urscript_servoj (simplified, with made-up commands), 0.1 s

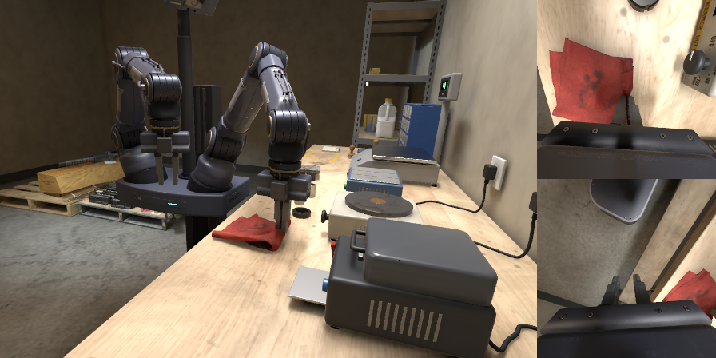R joints -58 58 -11 61 -3 77 22, 400 210 103, 0 0 -100, -50 87 0, 24. L joints 39 25 4 82 -20 63 -29, 418 517 36, 0 -1 -100, 2 100 -1, 4. Torso joints 496. Camera 1036 672 321, -92 -28 -27, -30 95 3
right: servoj([-1.0155, 1.0186, -0.1941, 1.0627, -0.0503, 1.3417, 0.3853])
right: rq_move(200)
left: servoj([0.6728, 0.4321, 0.0687, 1.4398, -0.3514, 1.0916, -0.5023])
left: rq_move(247)
set_torso([0.496])

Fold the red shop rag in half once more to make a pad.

left: servoj([0.7080, 0.4757, 0.0614, 1.3911, -0.3438, 1.0799, -0.5478])
left: rq_move(241)
